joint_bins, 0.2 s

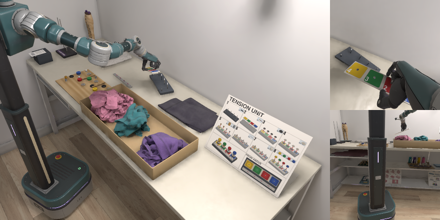R joints 31 71 -44 87 41 -58 62, 532 -509 983, -3 -1 -100, 77 -64 -2, 27, tips 16 18 107, 16 75 108, 6 45 63, -11 43 56, -22 42 51. Torso joints 854. Base. Camera -735 -1367 1827, 68 41 -60, 51 -86 0

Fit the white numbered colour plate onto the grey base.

122 116 125 114 116 139 132 31 128 128 128 128 128 128 128 128 128 128 128 128 128 128 128 128 128 128 128
